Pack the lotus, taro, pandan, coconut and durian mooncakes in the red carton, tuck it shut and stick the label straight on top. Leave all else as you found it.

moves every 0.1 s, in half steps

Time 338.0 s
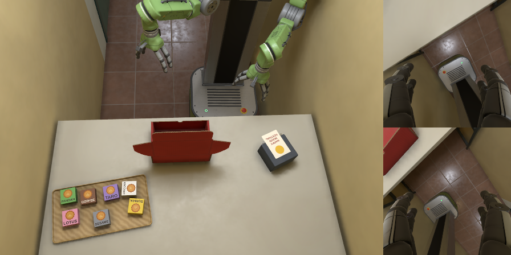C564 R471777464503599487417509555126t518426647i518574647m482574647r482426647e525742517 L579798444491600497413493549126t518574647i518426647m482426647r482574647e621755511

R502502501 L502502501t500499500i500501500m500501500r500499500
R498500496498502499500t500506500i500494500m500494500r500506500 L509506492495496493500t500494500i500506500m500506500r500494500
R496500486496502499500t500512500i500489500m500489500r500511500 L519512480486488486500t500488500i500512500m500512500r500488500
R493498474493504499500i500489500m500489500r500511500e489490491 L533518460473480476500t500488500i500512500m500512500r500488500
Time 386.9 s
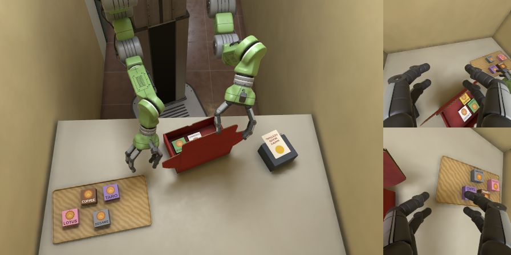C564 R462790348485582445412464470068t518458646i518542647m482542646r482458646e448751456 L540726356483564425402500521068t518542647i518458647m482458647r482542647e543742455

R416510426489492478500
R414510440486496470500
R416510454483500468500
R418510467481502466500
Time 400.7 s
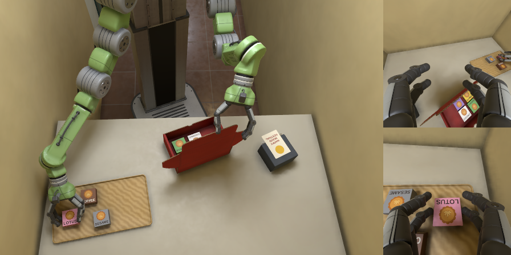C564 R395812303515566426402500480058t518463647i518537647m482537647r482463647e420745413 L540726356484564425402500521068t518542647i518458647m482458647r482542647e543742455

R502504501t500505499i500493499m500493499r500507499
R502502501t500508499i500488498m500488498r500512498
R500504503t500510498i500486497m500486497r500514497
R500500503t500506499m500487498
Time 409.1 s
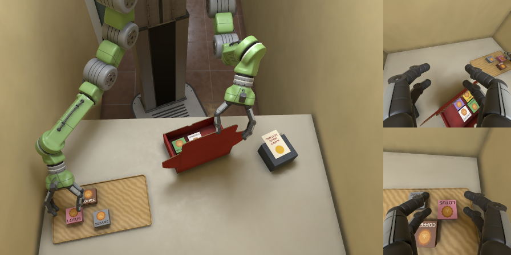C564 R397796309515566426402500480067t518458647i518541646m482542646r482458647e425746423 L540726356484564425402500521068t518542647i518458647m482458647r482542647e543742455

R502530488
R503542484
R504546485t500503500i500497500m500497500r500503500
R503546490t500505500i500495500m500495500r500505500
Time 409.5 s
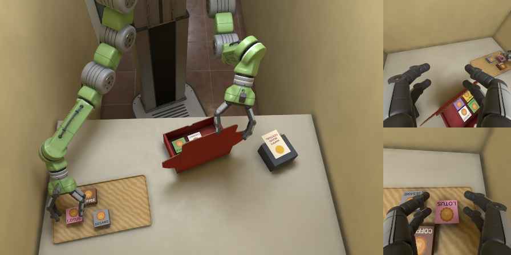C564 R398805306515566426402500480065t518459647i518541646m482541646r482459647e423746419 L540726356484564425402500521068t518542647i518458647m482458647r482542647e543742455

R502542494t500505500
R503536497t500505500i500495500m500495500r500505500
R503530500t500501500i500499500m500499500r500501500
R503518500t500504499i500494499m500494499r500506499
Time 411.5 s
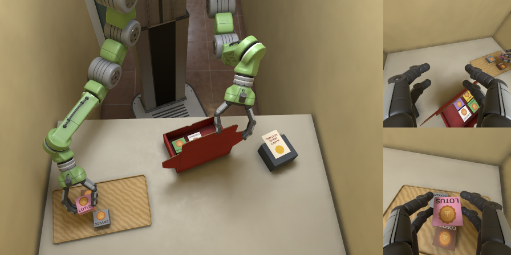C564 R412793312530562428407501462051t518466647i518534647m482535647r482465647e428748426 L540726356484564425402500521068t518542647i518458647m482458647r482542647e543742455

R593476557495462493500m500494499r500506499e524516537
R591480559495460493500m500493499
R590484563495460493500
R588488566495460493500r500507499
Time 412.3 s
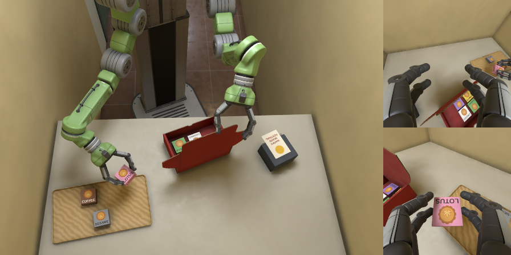C564 R451786340569555453442504419051t518466647i518534647m482535646r482465646e437751440 L540726356484564425402500521068t518542647i518458647m482458647r482542647e543742455

R579498577499460494500r500508499
R582498577500458497500m500492499
R582500577500460497500r500509499
R586502575500460497500
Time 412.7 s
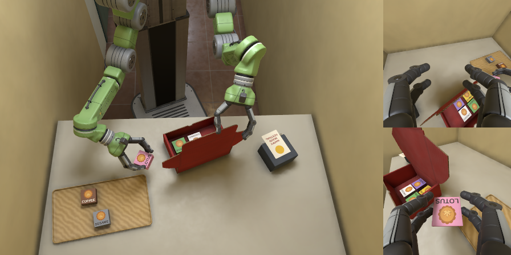C564 R465786354579554471463504407051t518466647i518534647m482535646r482465646e441752446 L540726356484564425402500521068t518542647i518458647m482458647r482542647e543742455

R588502572498462499500
R592504567500462500500m500491499r500509499
R596504563500462503500r500510499
R600504558499464504500
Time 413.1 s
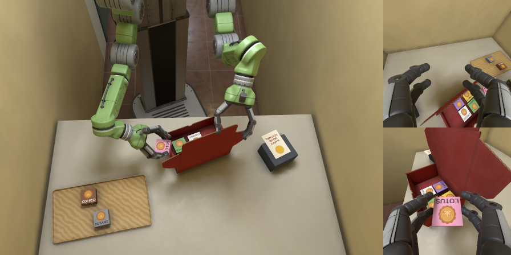C564 R486786370583555494490504401051t518466647i518534647m482535647r482465647e444751449 L540726356484564425402500521068t518542647i518458647m482458647r482542647e543742455

R601506554497466503500
R603506548497466503500m500490499r500510498
R607506543498468506500
R608504539496470507500
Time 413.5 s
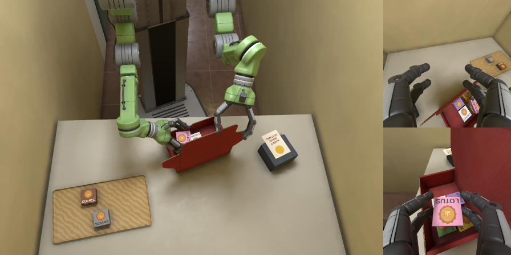C564 R508787379580559512513502401051t518466647i518534647m482535647r482466647e447751449 L540726356484564425402500521068t518542647i518458647m482458647r482542647e543742455

R609506537496470507500m500489498r500510498
R609506535495472506500
R601506528495474506500
R589504524495478506500m500488498
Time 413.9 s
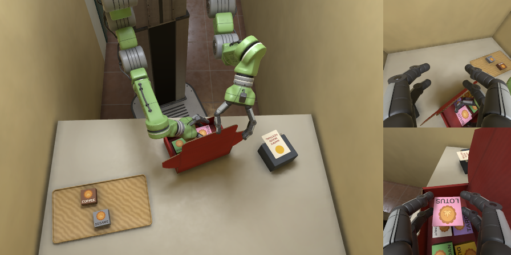C564 R528788386573564525532500405051t518466647i518534647m482535647r482466647e453750443 L540726356484564425402500521068t518542647i518458647m482458647r482542647e543742455

R569504517496484505500
R547504512497490503500r500511498
R523502506499494502500m500488498
hold
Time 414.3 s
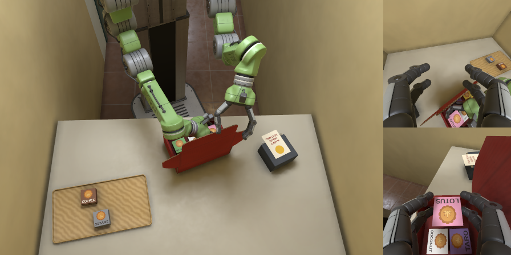C564 R537789388570566529538500408051t518466647i518534647m482535647r482466647e458749438 L540726356484564425402500521068t518542647i518458647m482458647r482542647e543742455

Rm500487498
hold
hold
R500518503
R500536503r500512498
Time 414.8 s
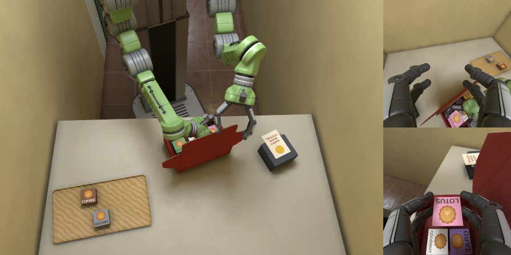C564 R537790388570566529538500408051t518466647i518534647m482535647r482466647e458749438 L540726356484564425402500521068t518542647i518458647m482458647r482542647e543742455

R499552502m500487498
R500556500
R499556502500500500500m500486497
R499552502
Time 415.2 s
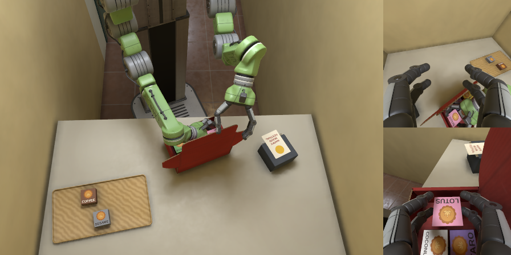C564 R537802388570565529539500408051t518466647i518534647m482534647r482466647e458752438 L540726356484564425402500521068t518542647i518458647m482458647r482542647e543742455

R499548502
R499546502t500497500i500503500m500489498r500509498
R499542502t500494500i500506500m500493499r500506499
R499536502m500494499r500505499
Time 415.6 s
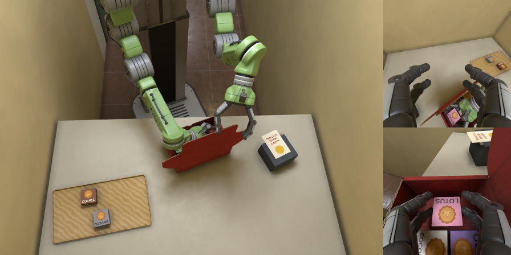C564 R537811388570565529538500408058t518463647i518537647m482534647r482465647e459754436 L540726356484564425402500521068t518542647i518458647m482458647r482542647e543742455

R499522502m500495499r500505499
Rm500496499r500504499
Rm500497499r500504499
Rm500498499r500503499
Rm500499499r500502499
Rm500499499r500501500
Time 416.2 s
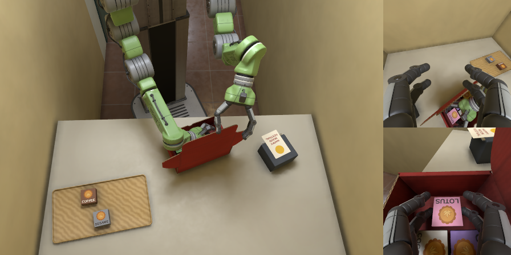C564 R537813388570565529538500408063t518461647i518539647m482535646r482464646e459754436 L540726356484564425402500521068t518542647i518458647m482458647r482542647e543742455

Rm500500499
R500496503r500500501
R500490503m500501500
R499474502m500501501r500499500
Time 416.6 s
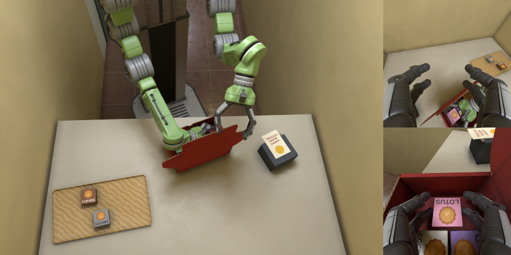C564 R537812388570566529538500408063t518461647i518539647m482536645r482463647e459754436 L540726356484564425402500521068t518542647i518458647m482458647r482542647e543742455

R499454502m500502501r500498500
R492432501m500502501e492492509
R482414500498500499500r500498500e489492514
R459410500500502497500
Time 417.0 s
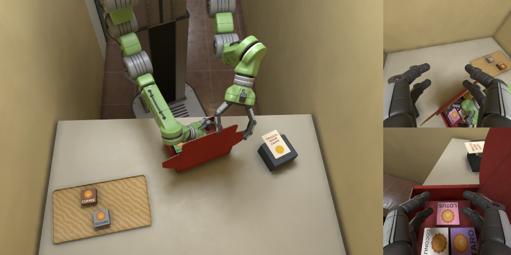C564 R535799388570566528538499407063t518461647i518539647m482538647r482462647e457753439 L540726356483564425402500521068t518542647i518458647m482458647r482542647e543742455

R437414498498504496500m500501500
R417426494499506494500r500499500
R407434491499506494500
R403442486499506494500
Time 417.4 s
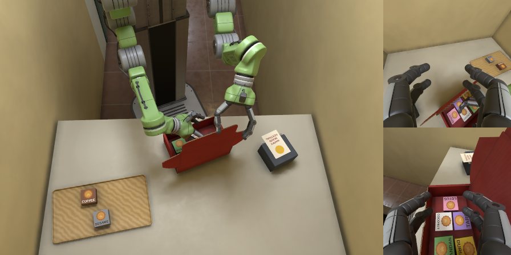C564 R520783386573564524534497406063t518461647i518539647m482539647r482461647e451750444 L540726356483564425402500521068t518542647i518458647m482458647r482542647e543742456

R403446480500506497500
R403448473500508497500
R407448465503508497500
R414446453504506498500
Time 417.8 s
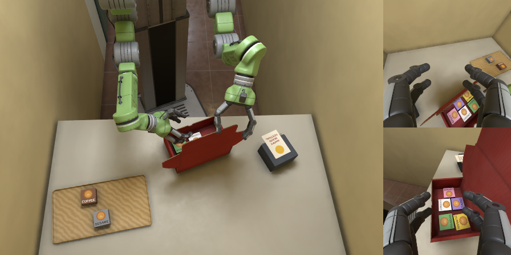C564 R500771381576562520528496404063t518461647i518539647m482539647r482461647e447744444 L540726356483564425402500521068t518542647i518458647m482458647r482542647e543742456

R426440439503504500500
R443438428504504501500
R461436419507504504500
R480434414506504505500
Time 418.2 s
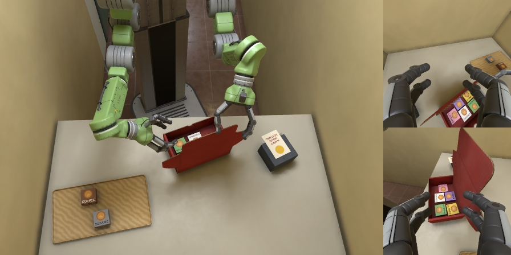C564 R488758366577561520525500403063t518461647i518539647m482539647r482461647e444734430 L540726356484564425402500521068t518542647i518458647m482458647r482542647e543742456

R494434410506502505500
R509436410505502504500
R522436410503504505500e506442407
R532438413502504504500e512450412 Le501498496
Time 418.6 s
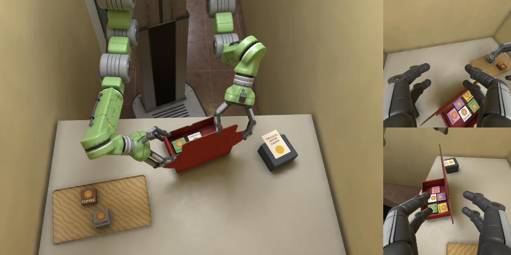C564 R488747350575562522524504403063t518461647i518539647m482539647r482461647e444720410 L540726356484564425402500521068t518542647i518458647m482458647r482542647e543742455

R538438415500506503500
R547438417
R555440421496506499500
R559442424494508498500
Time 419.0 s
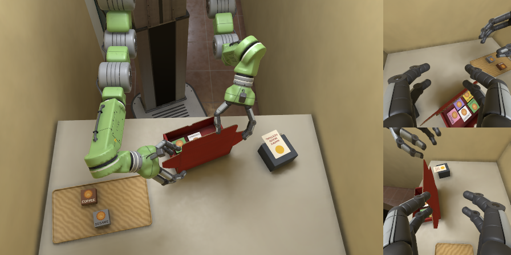C564 R497732330575563521522506403063t518461647i518539647m482539647r482461647e448708393 L540726356484564425402500521068t518542647i518458647m482458647r482542647e543742455

R562444427494510498500
R560448436493508496500
R556456445493508496500
R544468459493508496500
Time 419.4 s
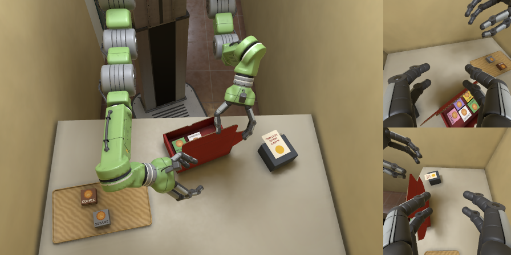C564 R509721316577562515517503402063t518461647i518539647m482539647r482461647e454696382 L540726356484564425402500521068t518542647i518458647m482458647r482542647e543742455

R530478473
R516490487
hold
hold
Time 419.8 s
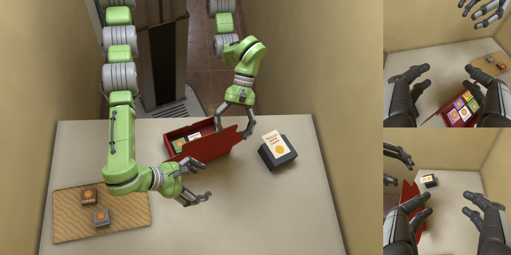C564 R513718312578562512515501401063t518461647i518539647m482539647r482461647e455691380 L540726356484564425402500521068t518542647i518458647m482458647r482542647e543742456

hold
B499500500
B492499498
B478496494
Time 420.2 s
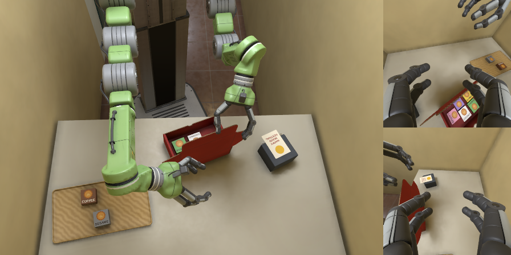C564 R513718312578562512515500401063t518461647i518539647m482539647r482461647e455692381 L540726356483564425402500521068t518542647i518458647m482458647r482542647e543742456

B462494490
B449492487
B442491485
B440490485
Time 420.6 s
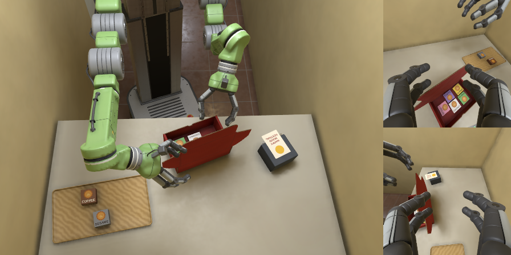C564 R496718328578562509512500401063t518461647i518539647m482539647r482461647e441692399 L524726371481564426403500525068t518542647i518458647m482458647r482542647e531742471

B445491486
B455493488
B469495492
B485498496
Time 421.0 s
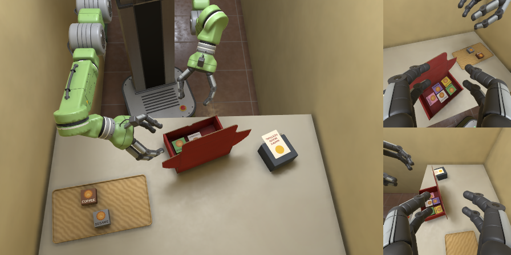C564 R479718345579562506508500400063t518461647i518539647m482539647r482461647e427692416 L509725387479564426404500528068t518542647i518458647m482458647r482542647e520742485

R507504495500500500500
hold
hold
R499500504
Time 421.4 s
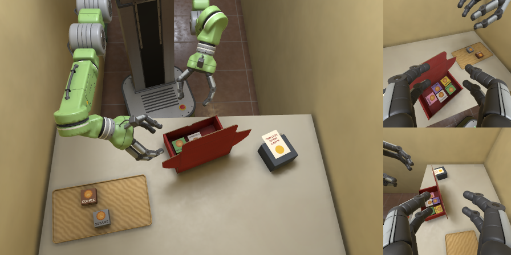C564 R480719344579562506508500400063t518461647i518539647m482539647r482461647e427692417 L510726386478564427404500528068t518542647i518458647m482458647r482542647e520742486

hold
hold
hold
hold
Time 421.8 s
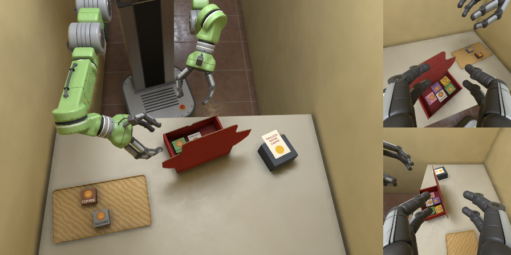C564 R479718345579562506508500400063t518461647i518539647m482539647r482461647e427692417 L509726387478564426404500528068t518542647i518458647m482458647r482542647e520742486

hold
hold
R499502504 L499502504
R498508506e500506500 L499508504e501508498
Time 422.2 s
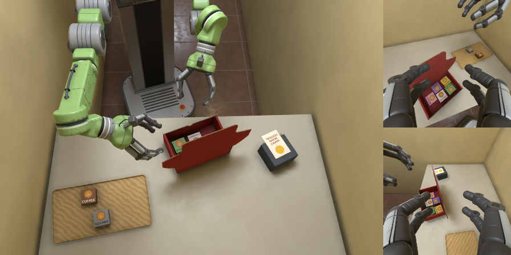C564 R480719345579562506508500400063t518461647i518539647m482539647r482461647e427692417 L509726387478564427404500528068t518542647i518458647m482458647r482542647e520742486

R499520504e500518500 L500520503e500518497
R502534504e501530498 L502534501e500532497
R502542501e501540498 L502544501e500540500
R502554501e500548500 L500554503e500548503
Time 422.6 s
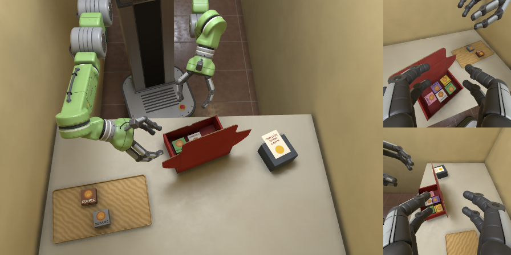C564 R479725345579562506508500400063t518461647i518539647m482539647r482461647e427698417 L509732387478564427404500528068t518542647i518458647m482458647r482542647e520748486

R500554503e500548500 L500554503e500548503
R501550506e500546500 L499550504e500546500
R501542506e500542500 L500544503e500544497
R500546503e500544500 L500548503e501546498
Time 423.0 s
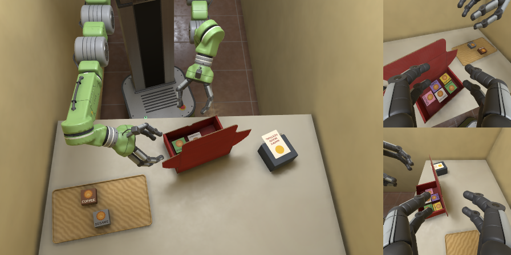C564 R479735345579562506508500400063t518461647i518539647m482539647r482461647e427708418 L509743387478564427404500528068t518542647i518458647m482458647r482542647e520758487

R500548503e501546498 L502548501e501546498
R500548503e501544498 L500548503e501544498
R500546503e500542500 L500546503e500544497
R500544503e500542500 L500546503e500544497
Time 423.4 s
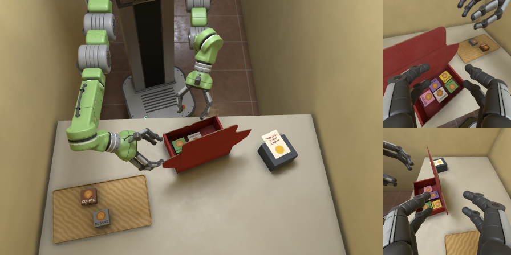C564 R479745345579562506508500400063t518461647i518539647m482539647r482461647e427718418 L509752387478564427404500528068t518542647i518458647m482458647r482542647e520768487

R499544504e500542500 L500544503e500544497
R500546503e500544500 L500546503e501544498
R500546503e501544498 L500546503e501544498
R502544504e501544498 L500546503e500544497
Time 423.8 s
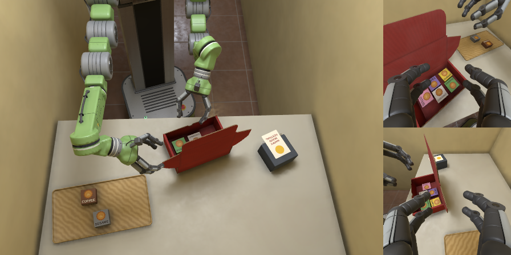C564 R479754345579562506508500400063t518461647i518539647m482539647r482461647e427727417 L509762387478564427404500528068t518542647i518458647m482458647r482542647e520777487

R502544504e500542500 L502544501e500542497
R500544503e500540500 L500544503e500542497
R500538503e501536498 L500538503e501538496
R500528503e501532498 L500530503e501534493
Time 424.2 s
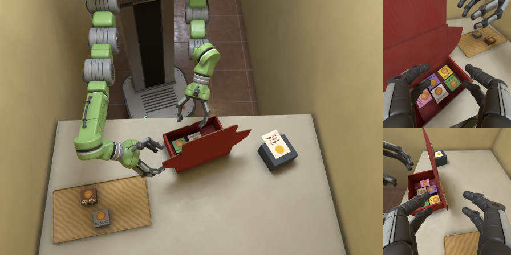C564 R479763345579562506508500400063t518461647i518539647m482539647r482461647e427736417 L509770387478564427404500528068t518542647i518458647m482458647r482542647e520786487

R500516503 L500516503e501520493
hold
hold
hold
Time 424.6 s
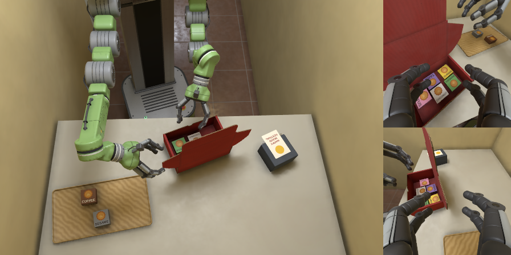C564 R479765345579562506508500400063t518461647i518539647m482539647r482461647e427738417 L509772387478564427404500528068t518542647i518458647m482458647r482542647e520788486

L502504501
hold
R497500500t500505500i500495500m500495500r500505500 L509502502t500495500i500505500m500505500r500495500
R488494496t500511500i500489500m500489500r500511500 L523498506500502503500t500490500i500511500m500511500r500489500
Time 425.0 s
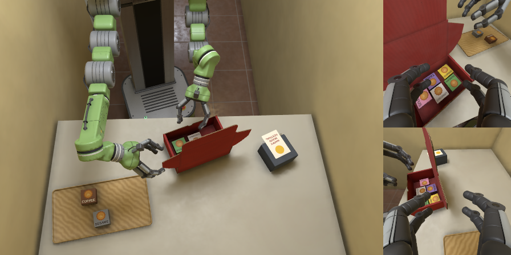C564 R479765345579562506508500400062t518461647i518539647m482539647r482461647e427738417 L510772387478564427404500528066t518541647i518459647m482459647r482541647e520788486

R485492493t500512500i500488500m500488500r500512500 L547494512501506506500t500488500i500512500m500512500r500488500
R493498496t500512500i500488500m500488500r500512500 L568488514501510506500t500488500i500512500m500512500r500488500
R506508502t500508500i500492500m500492500r500508500 L587486517502512504500t500487500i500512500m500512500r500488500
R515514507t500504499i500494499m500494499r500506499 L599478518502516504500t500497499i500505499m500505499r500495499
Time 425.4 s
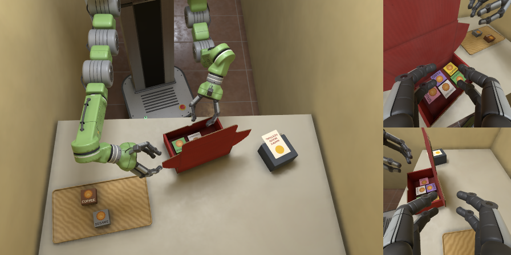C564 R478764343579561506508500400034t518476647i518526647m482525647r482475647e426736416 L522770389472564429406496534037t518526647i518473647m482473647r482527647e528786486

R515512507t500502500i500498500m500499500r500502500 L604476518500520503500t500489496i500516495m500516495r500484495
Ri500499500m500499500r500501500 L607468515498526499500t500496500i500504500m500504500r500496500
R502500504t500504499i500495499m500495499r500505499 L606468509498530496500t500494499i500508498m500508498r500492498
Rt500501500i500499500m500499500r500501500 L605470501497534495500t500487496i500518494m500518494r500482494
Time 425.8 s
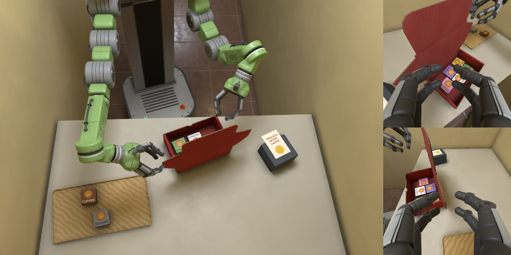C564 R480766344579562506508500400029t518478646i518523646m482523646r482477646e427738417 L544764392460564435413497550021t518519646i518482645m482482645r482518645e542777483

Rt500501500i500498500m500499500r500502500 L607480489497534495500t500499500i500501500m500501500r500499500e582432463
Rt500504499i500494499m500495499r500505499 L606492478497532497500t500504502i500494503m500494503r500506503e583432459
Rt500500501i500499500m500500501r500501500 L598504469496530499500
Rt500503499i500495499m500495499r500505499 L583514465496526502500
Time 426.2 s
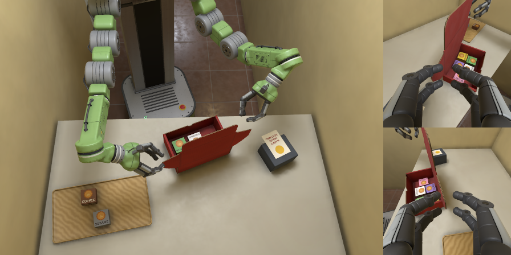C564 R480766344579562506508500400021t518481646i518518646m482519646r482482646e427738417 L565761388446563445428499569020t518519646i518483646m482483646r482518646e559762475

Rt500499501i500502501m500501501r500498501 L558520467496518502500
L526524475497510500500i500499500m500499500r500501500
L501522483498504499500
hold
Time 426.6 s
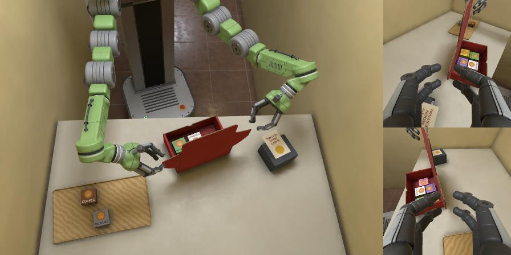C564 R480766344579562506508500400023t518480647i518520647m482519647r482480647e427738417 L572765382440562449435499576024t518520647i518480647m482480647r482520647e565754471

hold
hold
L499504502
hold
